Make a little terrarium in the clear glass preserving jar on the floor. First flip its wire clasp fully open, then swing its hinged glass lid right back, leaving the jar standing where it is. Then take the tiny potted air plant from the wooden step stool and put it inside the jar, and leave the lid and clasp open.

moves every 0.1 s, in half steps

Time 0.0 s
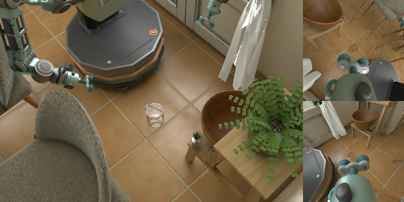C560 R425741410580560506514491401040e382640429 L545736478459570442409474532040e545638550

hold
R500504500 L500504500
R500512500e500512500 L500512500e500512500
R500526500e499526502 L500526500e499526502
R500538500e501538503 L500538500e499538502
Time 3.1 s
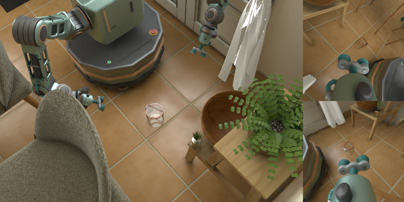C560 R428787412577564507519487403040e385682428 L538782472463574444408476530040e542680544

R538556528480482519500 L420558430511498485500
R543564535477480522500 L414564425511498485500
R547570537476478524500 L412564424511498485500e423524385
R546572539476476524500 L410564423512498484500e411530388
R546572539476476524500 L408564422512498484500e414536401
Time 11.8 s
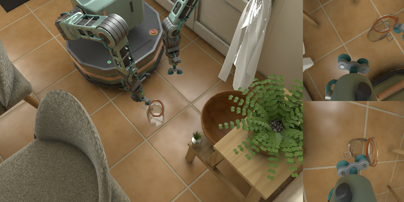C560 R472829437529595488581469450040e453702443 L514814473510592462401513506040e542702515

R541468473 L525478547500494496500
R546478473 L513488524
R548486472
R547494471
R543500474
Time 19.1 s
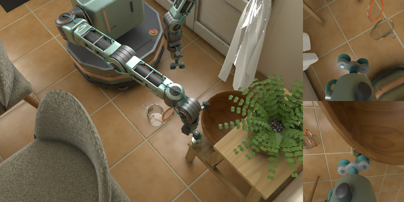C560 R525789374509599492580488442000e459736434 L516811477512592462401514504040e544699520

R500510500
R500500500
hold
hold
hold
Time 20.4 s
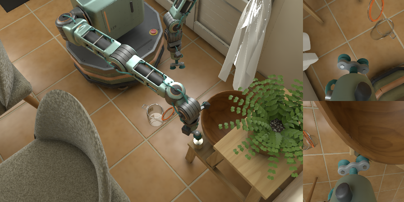C560 R526788374511599490580485442000e459733435 L516811477512592463401514504040e544699520

R457464507502486505500
R441474513498472508500
R428484522495456511500
R425498534494444513500
R434508553492436516500e471416529
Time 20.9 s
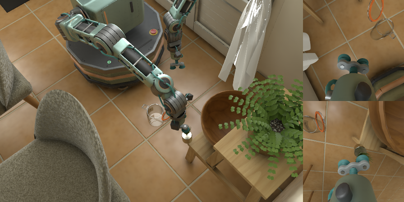C560 R511782378511599488594486469000e449705437 L516811477512592462401514504040e544699520

R448512569492432518500e489432543
R459516578491430520500e504444557
R461516579491432520500
R462514582488432521500
R463516580488432521500
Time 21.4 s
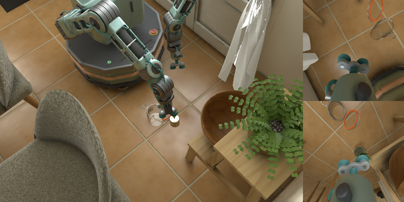C560 R500785397508598484595497531000e447688451 L516811477512592462401514504040e544699520

R463516580489432519500e507466561
R463516580487432518500e491466542
R461514579487432518500e483468532
R464516578485432517500e484474526
R466520574485432517500e485480517
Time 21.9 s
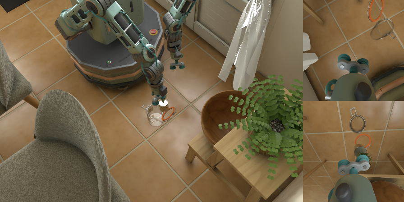C560 R490790418507598479558513580000e443679460 L516811477512592462401514504040e544699520

R468526569485432517500e493490510
R471538557485436517500e510504511
R477554545486442516500e526520501
R483572532484444517500e538540484
R487578523482448516500e544552476
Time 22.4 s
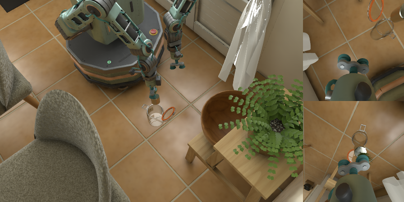C560 R483802432507596475503525597000e445682457 L516811477512592462401514504040e544699520

R489570515485456513500e541550479
R491550509487470509500e529538485
R496526505491484505500e516522494
Re509506504
R500498500492500498500
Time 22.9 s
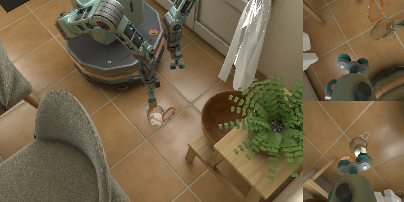C560 R482813434506596472478529593000e450691452 L516811477512592462401514504040e544699520

hold
R500500500493500497500
hold
hold
R505516489
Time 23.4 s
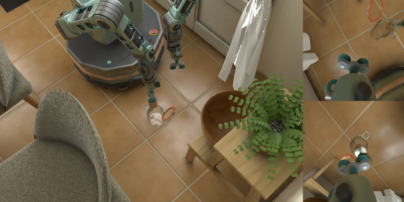C560 R482813434507595470478530593000e451691452 L516811477512592462401514504040e544699520

R509534480
R511550476
R510554478e517552468
R507558479e511560457
R507560481e513558466
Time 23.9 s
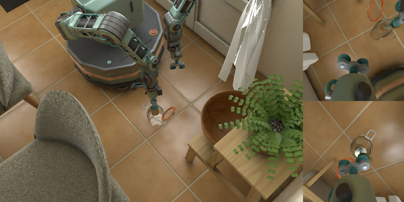C560 R484825429507595471478530593000e454703444 L516811477512592462401514504040e544699520

R505558485e521554483
R502556490e523548493
R500552496e524546500
R501550498e520542500
R501540498e515534500
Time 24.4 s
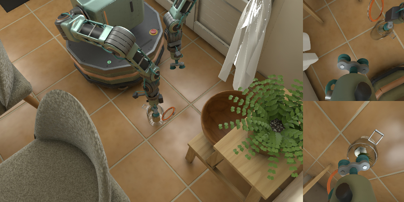C560 R484840426507595470478530593000e458716440 L516811477512592462401514504040e544699520

R500528500e512524503
R500520500e511516505
R500518500e512516508
Re508506506
R500502500e505504504
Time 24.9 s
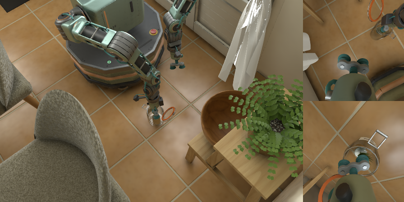C560 R485845426507595470478530593000e460721439 L516811477512592462401514504040e544699520

Re504498506
Re506500507
Re506500507
Re506498507
R500500500500500500530
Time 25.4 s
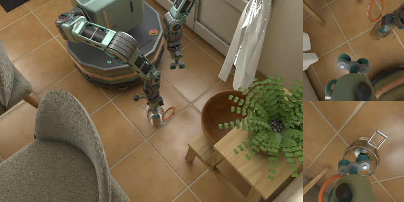C560 R484845426507595470478530593000e459721439 L516811477512592462401514504040e544699520

hold
hold
hold
hold
hold
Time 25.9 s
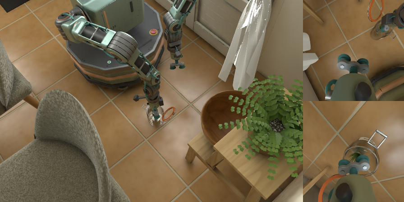C560 R484845426507595471478530593040e459721439 L516811477512592462401514504040e544699520

hold
hold
R500496500
R500482500
R500462500
R497444503499500497500
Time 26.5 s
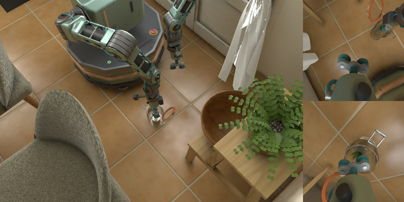C560 R484842426507595470478531593040e459718440 L516811477512592462401514504040e544699520

R490436507
R475428515501498494500
R462424524502496490500
R457424531503496488500
R458428529501496489500
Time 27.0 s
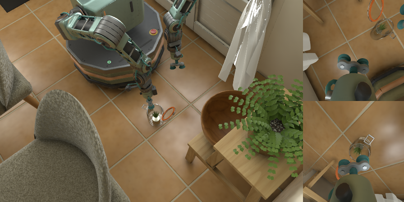C560 R478823431514595471478531592040e449699441 L516811477512592462401514504040e544699520

R467444524502496492500
R477462516501498494500
R488480508
hold
R500500500
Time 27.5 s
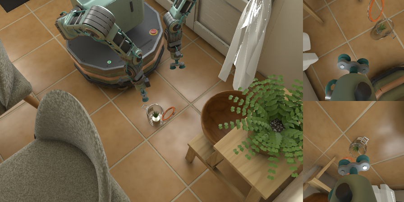C560 R472814435519594471478533592040e442690443 L516811477512592462401514504040e544699520

R500500500
hold
hold
hold
hold
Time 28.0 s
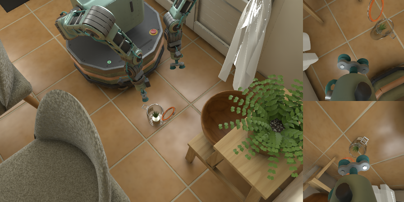C560 R472814435519594471478532592040e442690443 L516811477512592462401514504040e544699520

hold
hold
hold
hold
hold
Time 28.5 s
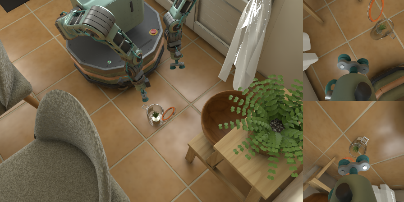C560 R472814435519594471478532592040e442690443 L516811477512592462401514504040e544699520

done
